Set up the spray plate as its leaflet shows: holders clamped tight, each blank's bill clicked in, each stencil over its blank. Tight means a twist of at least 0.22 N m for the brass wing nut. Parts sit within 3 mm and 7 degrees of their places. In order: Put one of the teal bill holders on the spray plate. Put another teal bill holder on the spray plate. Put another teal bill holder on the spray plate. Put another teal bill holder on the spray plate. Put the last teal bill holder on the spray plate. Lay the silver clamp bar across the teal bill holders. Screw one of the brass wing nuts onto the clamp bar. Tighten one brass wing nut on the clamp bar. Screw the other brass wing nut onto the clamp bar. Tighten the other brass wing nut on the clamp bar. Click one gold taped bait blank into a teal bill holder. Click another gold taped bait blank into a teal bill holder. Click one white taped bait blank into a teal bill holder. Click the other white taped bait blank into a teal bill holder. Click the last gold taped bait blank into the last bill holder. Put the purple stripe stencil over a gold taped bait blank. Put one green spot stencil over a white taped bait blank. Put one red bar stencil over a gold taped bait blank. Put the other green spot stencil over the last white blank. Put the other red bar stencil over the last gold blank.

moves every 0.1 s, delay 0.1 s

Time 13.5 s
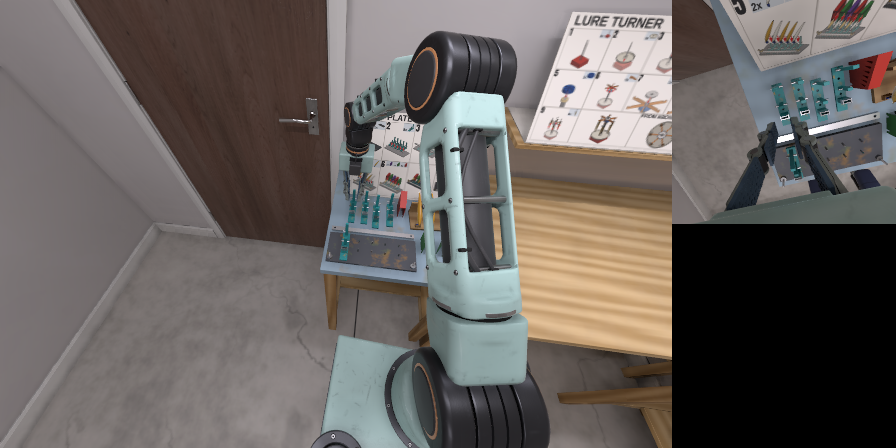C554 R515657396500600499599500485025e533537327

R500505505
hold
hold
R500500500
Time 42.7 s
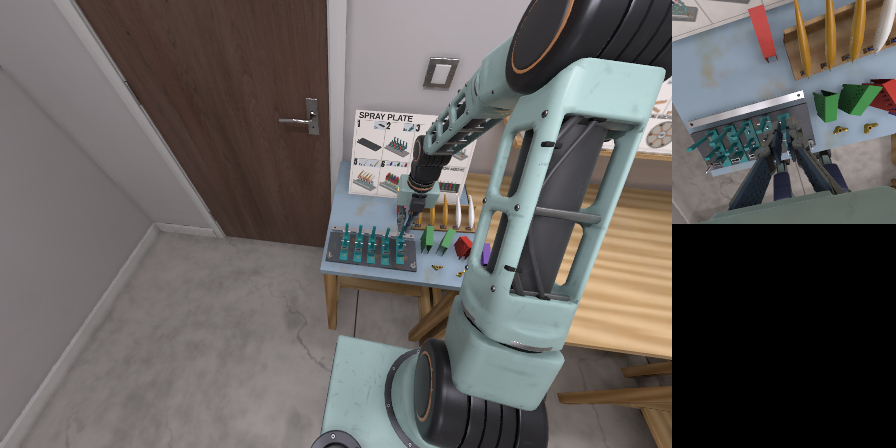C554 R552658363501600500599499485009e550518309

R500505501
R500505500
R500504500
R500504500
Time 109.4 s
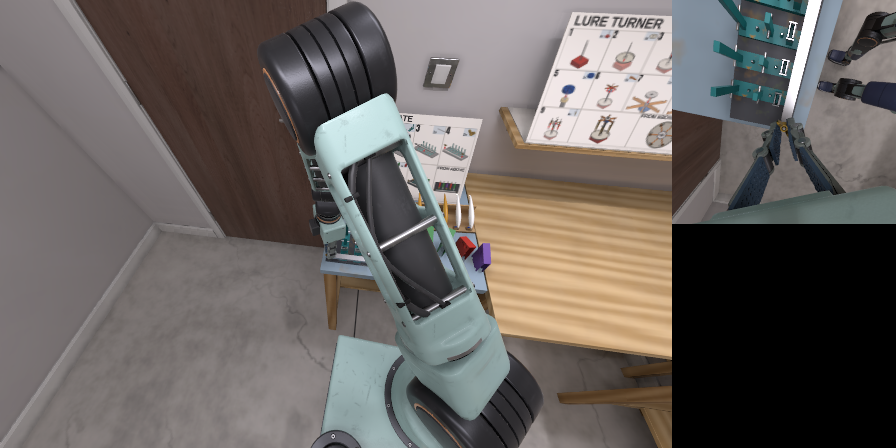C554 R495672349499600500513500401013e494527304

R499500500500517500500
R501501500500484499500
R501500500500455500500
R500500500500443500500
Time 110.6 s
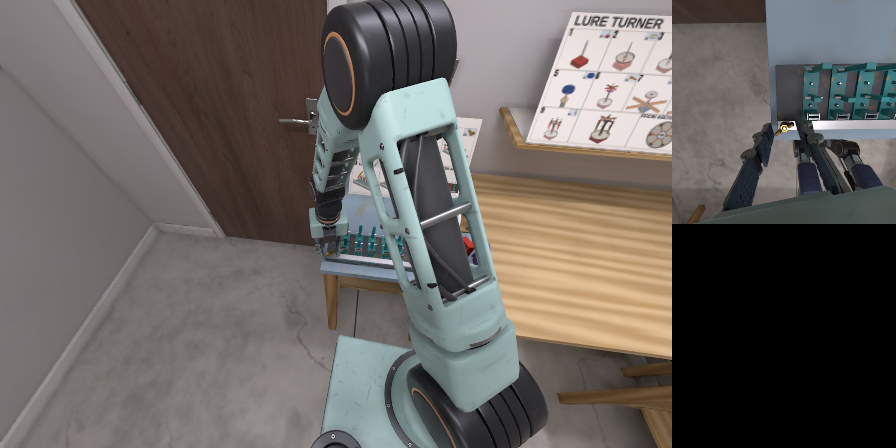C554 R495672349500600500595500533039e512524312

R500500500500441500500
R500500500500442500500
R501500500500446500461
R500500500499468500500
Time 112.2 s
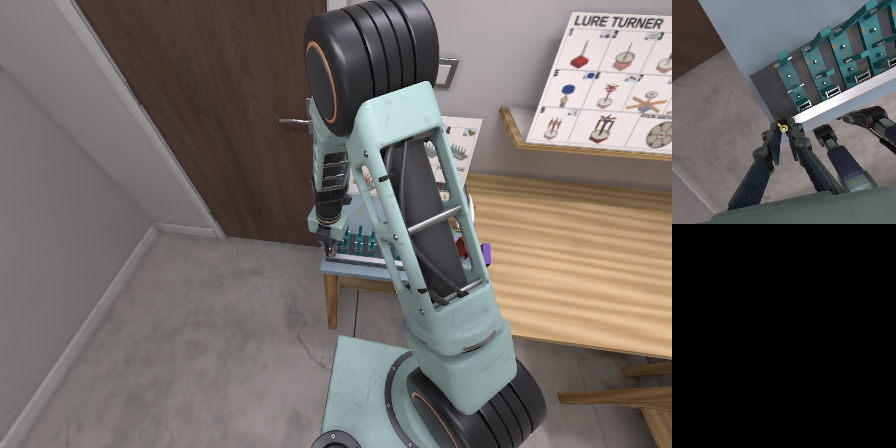C554 R495672349500600500584500445013e503525308

R500500500500556500500
R500500500500557500500
R499500500500554499526
R499500500500538499500
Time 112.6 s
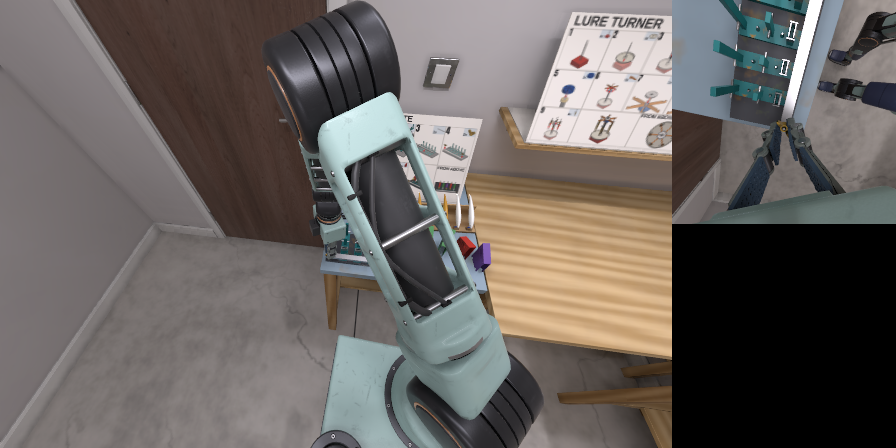C554 R495672349499600500514500401013e494527304

R499500500500517500500
R501501500500483500500
R501501500500455500500
R500500500500443500500
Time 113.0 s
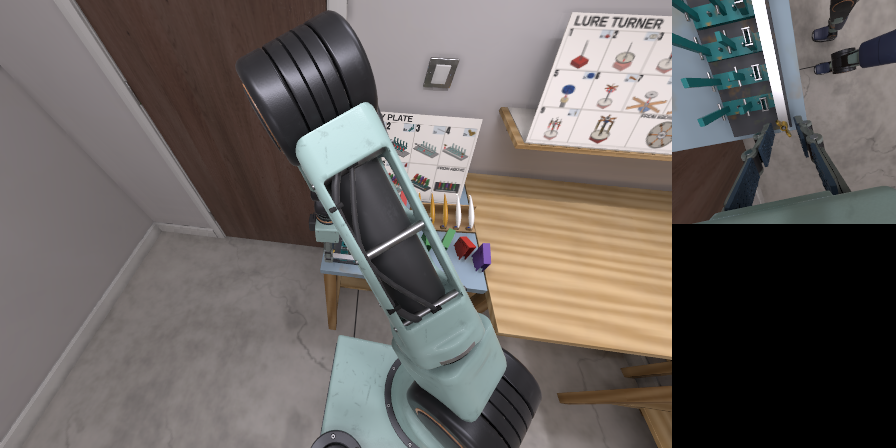C554 R495672349500600500501500400039e494527304

R500499500500441500500
R500500500500440500500
R500500500500441500500
R500500500500442500500
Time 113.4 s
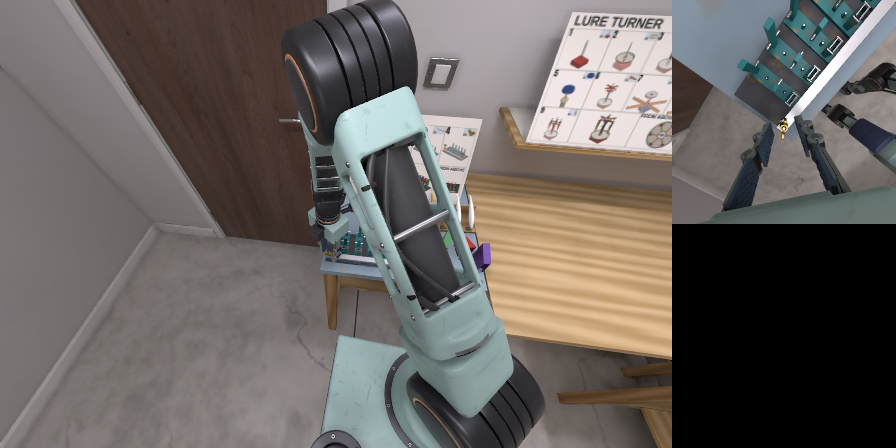C554 R495672349500600500584500446039e504525309

R500499500499441500500
R500500500499442500500
R500500500500441501500
R500500500500441501500
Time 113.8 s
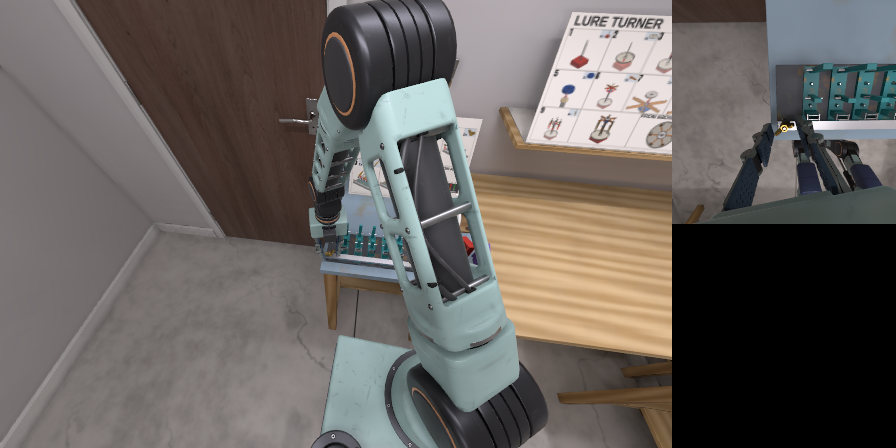C554 R495672349501600500595499532039e513524313

R501500500500441500500
R500500500500441500500e515502507
R500500499500446500500
R500500500500467500500
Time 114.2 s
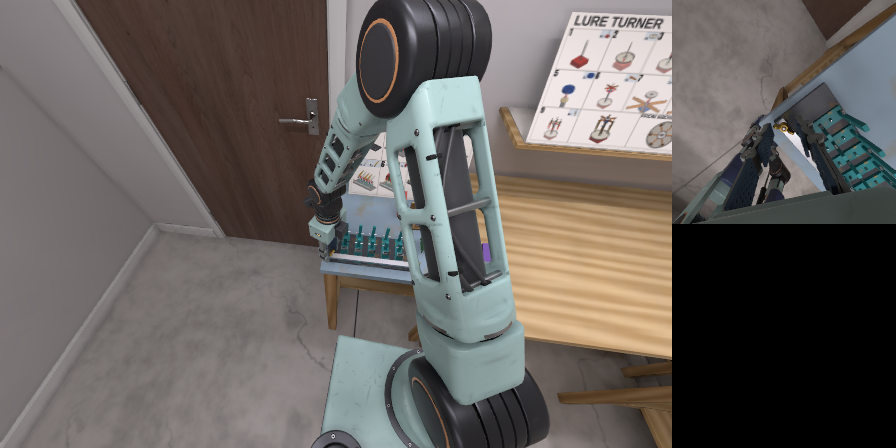C554 R495672349500600500534500594039e520525315

R500500500500489500500
hold
hold
R500500500500502500461
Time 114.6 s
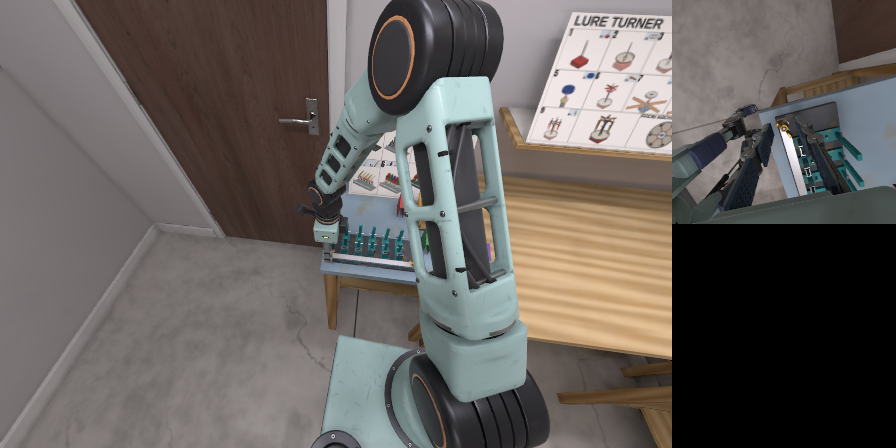C554 R495672349501600500514499599039e521525316

R500500500500507500500
R500500500500527500500
R500500500500547500500
R500500500500554500500
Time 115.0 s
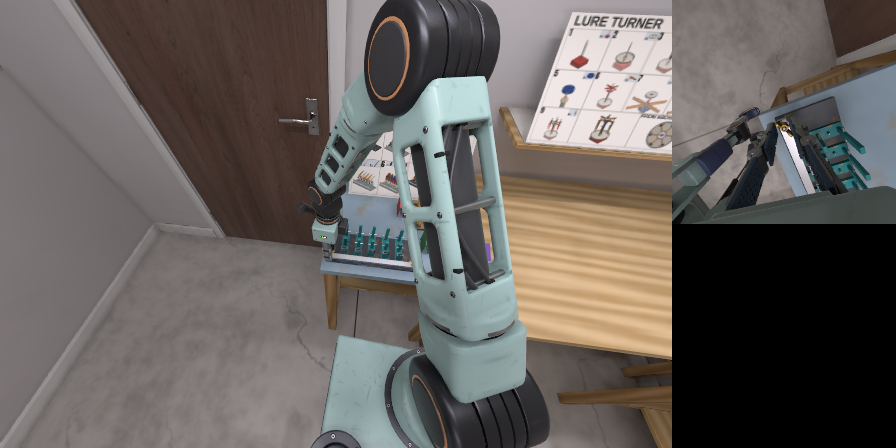C554 R495672349500600500542500591014e517525315

R500500500500556500500
R500500500500556500500
R500500500500556499500
R500500500500557499500
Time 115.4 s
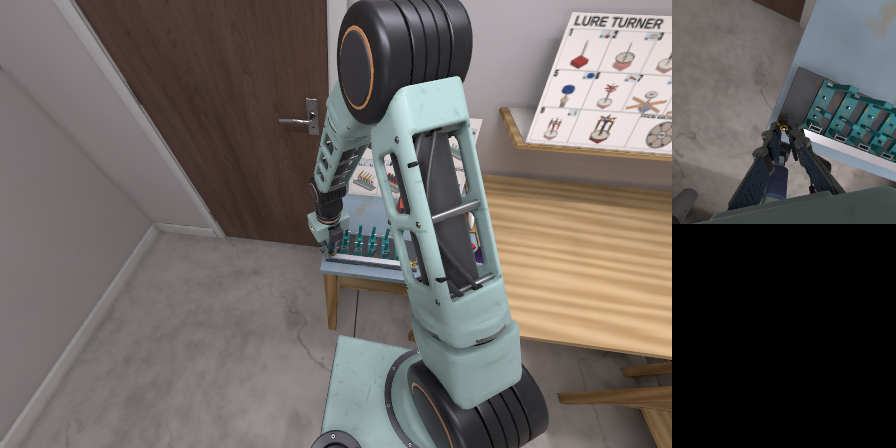C554 R495672349500600500596500528013e510524311

R500500500500557500500
R500500500500556500500
R500500500500556500500
R500500500500556500500
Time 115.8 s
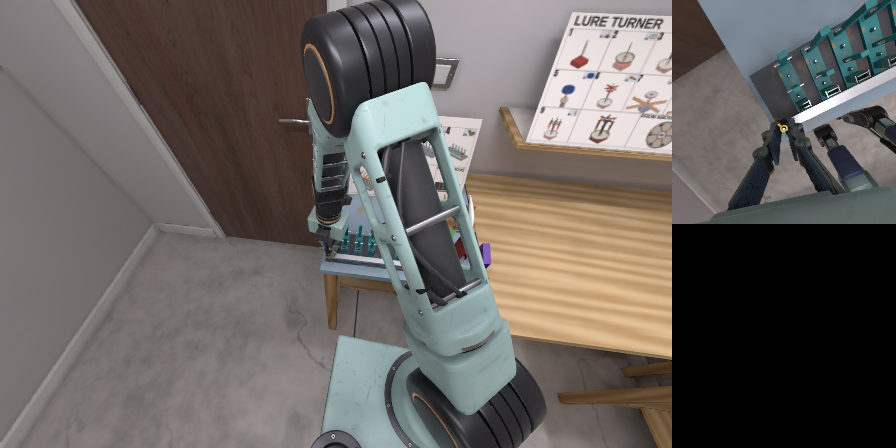C554 R495672349500600500589500455013e504525309

R500501500500556500500
R500501500500557499500
R500501500499553499526
R500501500500538500500
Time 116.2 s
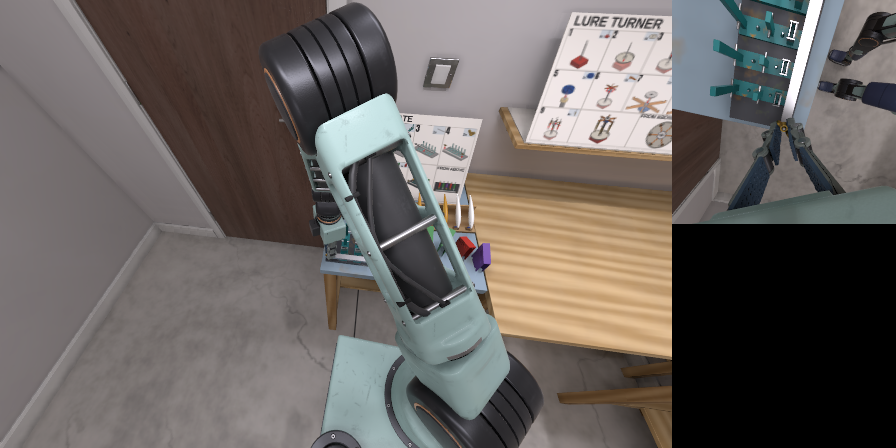C554 R495672349499600500514500401013e494527304

R500500500500517500500
R500500500500484499500
R500500500500455499500
R500500500500443500500
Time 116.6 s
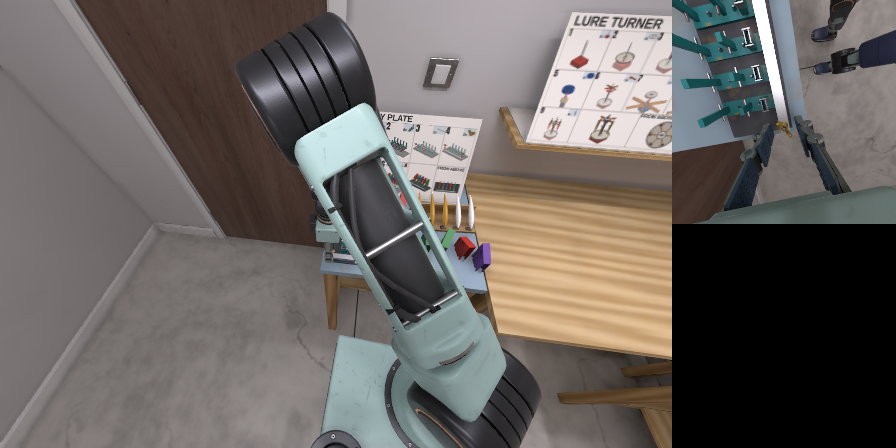C554 R495672349500600500510500401039e495527305

R500500500500441501500
R500500500500441501500
R500500500500441500500
R500499500500441500500
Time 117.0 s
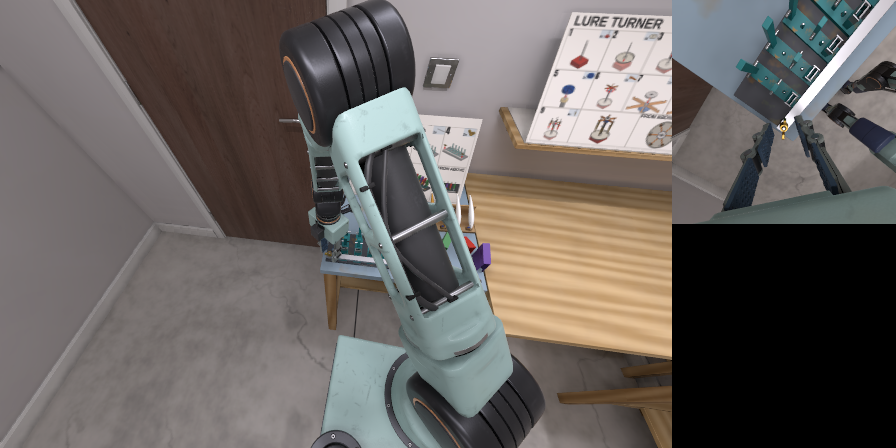C554 R495672349500600500584500446039e504525309

R500500500500441500500
R501500500500441500500
R500500500500441500500
R500500500500441501500
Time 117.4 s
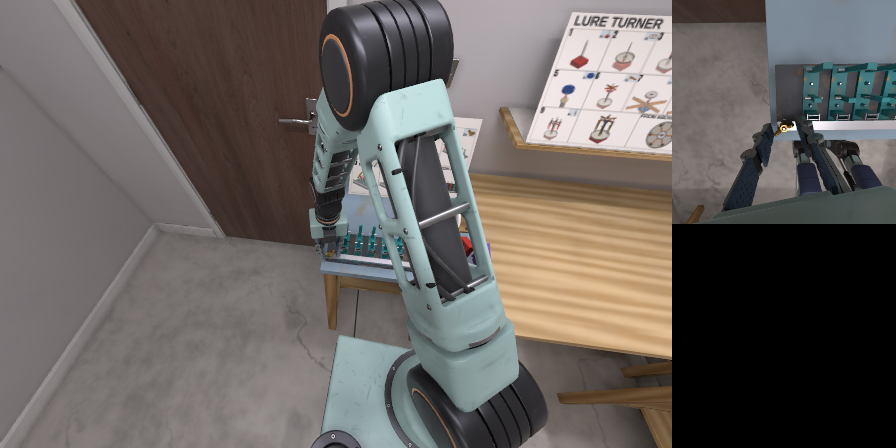C554 R495672349501600500595499533039e512524312

R500500500499442500500
R500500500500442500500
R500500500500446500461
R500500500500468500500
